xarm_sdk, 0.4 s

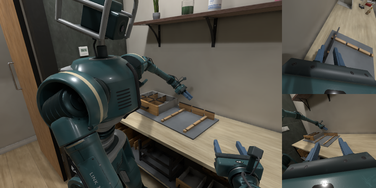R 473 1 1049, -11 99 1, 99 11 0, 60. L 330 688 950, 77 -24 -59, -29 -96 1, 28. Base. Camera 354 -519 1411, -31 89 -34, 95 32 -5
right.set_servo_cartesian([473.4, 0.8, 1048.8, 22.6, -89.5, -106.1])
right.set_gripper_position(467)
left.set_servo_cartesian([330.0, 688.0, 949.6, 179.3, -53.6, -16.2])
left.set_gripper_position(219)
base.move(0.0, 0.0, 0.0)

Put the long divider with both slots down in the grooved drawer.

right.set_servo_cartesian([473.4, 0.7, 1048.5, 18.5, -89.4, -102.0])
left.set_servo_cartesian([371.9, 662.0, 930.1, 179.5, -54.1, -29.7])
base.move(0.0, -0.1, 0.0)
